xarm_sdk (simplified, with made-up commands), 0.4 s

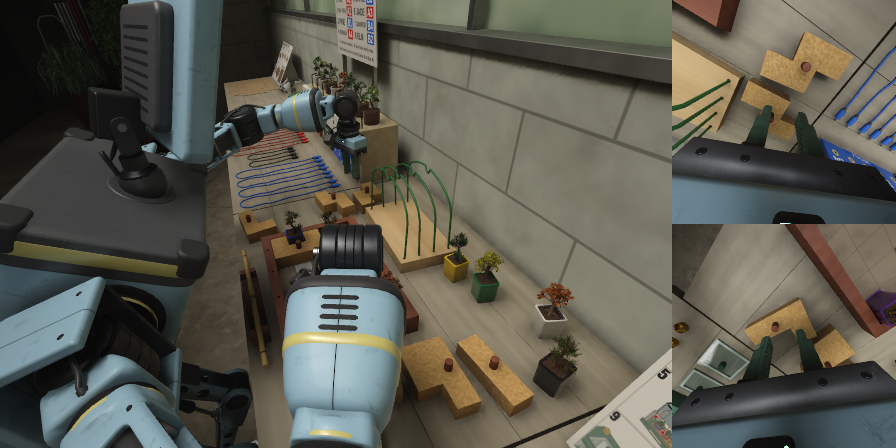R 389 -275 133, 0 0 -100, 54 84 0, 34. L 609 367 120, 0 -1 -100, -27 96 -1, 34. Base. Camera 293 -581 601, 21 80 -56, 95 -31 -8
right.set_servo_cartesian([389.4, -275.0, 132.7, 180.0, -0.2, 147.2])
right.set_gripper_position(263)
left.set_servo_cartesian([609.4, 367.5, 119.8, -179.4, 0.1, -164.4])
left.set_gripper_position(261)
base.move(0.0, 0.0, 0.0)

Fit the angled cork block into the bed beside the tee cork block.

right.set_servo_cartesian([386.2, -296.2, 112.4, 180.1, -0.1, 147.3])
left.set_servo_cartesian([569.9, 370.4, 119.5, -179.3, -0.5, -135.4])
base.move(-0.1, 0.2, 0.0)
